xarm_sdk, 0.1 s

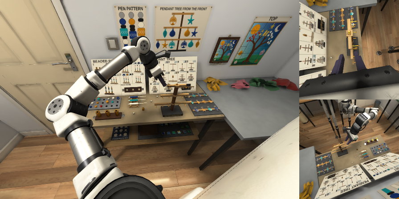R 648 -315 250, -12 -51 -86, -98 22 0, 31. Base. Camera 246 -36 543, 68 -33 -66, -44 -90 0
arm.set_servo_cartesian([648.3, -314.9, 249.7, 179.9, -31.2, -102.7])
arm.set_gripper_position(242)
base.move(0.0, 0.0, 0.0)

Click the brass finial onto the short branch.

arm.set_servo_cartesian([667.7, -280.7, 207.0, 179.8, -28.1, -96.1])
